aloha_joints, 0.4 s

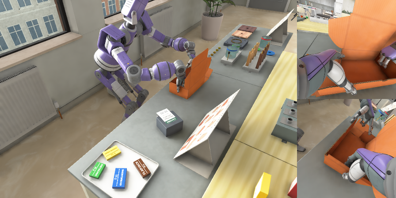R joints 98 32 -65 81 79 -80 -38, 564 -119 46, -5 -29 -96, 17 94 -29, 5, tips 14 36 123, 23 56 124, 6 57 124, -10 43 56. L joints 63 43 -29 99 71 -57 36, 564 126 70, -12 -68 -72, -99 9 8, 96, tips 15 3 125, 25 -123 116, 3 -133 118, -10 -40 66. Torso joints 324. Base. Camera 970 -1257 925, -39 68 -62, 88 48 -3
[1.097, 0.743, -0.499, 1.736, 1.243, -0.997, 0.634, 1.00, 0.015, 0.003, 0.125, 0.025, -0.123, 0.116, 0.003, -0.133, 0.118, -0.010, -0.040, 0.066, 1.710, 0.565, -1.133, 1.405, 1.384, -1.404, -0.659, 0.06, 0.014, 0.036, 0.123, 0.023, 0.056, 0.124, 0.006, 0.057, 0.124, -0.010, 0.043, 0.056, 0.324, 0.000, 0.000, 0.000]

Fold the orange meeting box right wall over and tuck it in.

[1.104, 0.738, -0.506, 1.717, 1.263, -1.015, 0.624, 1.00, 0.015, -0.001, 0.126, 0.013, -0.121, 0.116, 0.011, -0.117, 0.125, -0.010, -0.040, 0.066, 1.731, 0.525, -1.165, 1.373, 1.352, -1.438, -0.645, 0.00, 0.020, 0.077, 0.099, 0.020, 0.039, 0.116, 0.005, 0.040, 0.115, -0.010, 0.043, 0.056, 0.323, 0.000, 0.000, 0.000]
